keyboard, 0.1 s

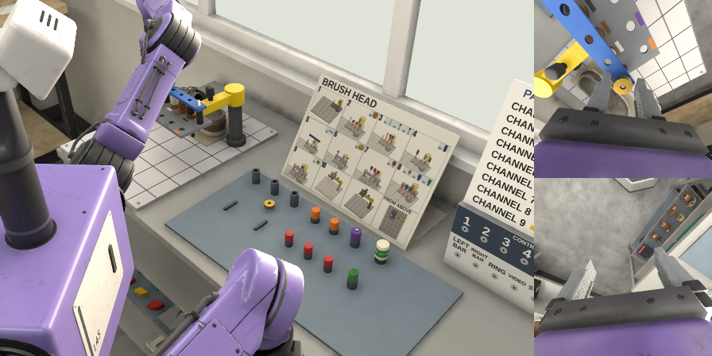R -5 667 403, 0 100 0, 3 0 100, 94. L -271 742 1393, 0 100 0, -100 0 6, 38. Base. Camera 1001, 0 61 79, 100 0 0

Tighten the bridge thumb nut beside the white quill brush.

L> a1 q12
